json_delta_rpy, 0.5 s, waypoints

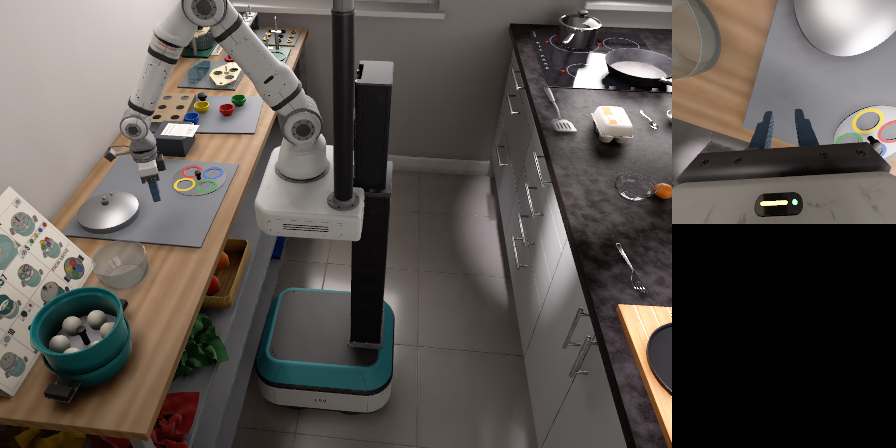R 462 147 131, -3 5 -100, 42 -90 -6, 29. Base. Camera -191 1341 1106, 9 -75 -66, -99 -11 -1

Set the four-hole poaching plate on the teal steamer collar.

{"arm": {"position": {"x": -29.7, "y": -195.0, "z": -37.0}, "rotation": {"roll": -2.8, "pitch": -1.4, "yaw": -0.4}}, "base": {"forward": 0.1, "left": 0.0, "turn_left": 0.0}}
